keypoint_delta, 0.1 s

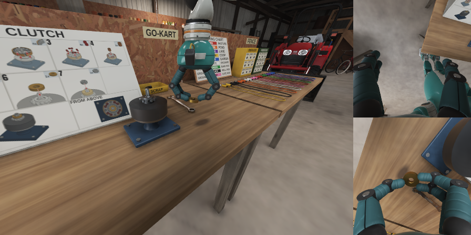R 47 127 325, 1 100 1, -97 0 23, 22, tips 0 -23 129, 12 18 130, -12 15 130. L -489 -215 -111, 0 100 1, 70 0 72, 126, tips 0 75 145, 12 -74 147, -12 -74 147. Base. Head -46 30. Camera 211, 0 50 87, 100 0 0

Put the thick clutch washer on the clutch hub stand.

R460465494486500503514500496t500504498i500497499m500498499 L499501500 B500500500
